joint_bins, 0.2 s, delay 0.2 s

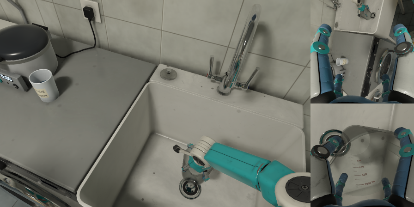R joints 41 91 -71 95 71 -45 118, 408 -594 121, 21 -19 -96, -3 -98 19, 112, tips 0 -55 125, 73 0 121, 0 71 122, -54 0 124. L joints 98 44 -21 114 -75 89 -74, 327 31 655, 18 -72 -67, -98 -12 -13, 126, tips 0 73 123, 73 0 123, 0 -73 123, -73 0 123. Torso joints 327. Camera 136 -287 899, 59 -26 -76, -38 -93 3

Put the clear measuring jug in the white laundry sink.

128 128 128 128 128 128 128 238 128 112 129 151 131 125 130 149 125 101 130 132 128 128 128 128 128 128 128 255 128 128 128 128 128 128 128 128 128 128 128 128 128
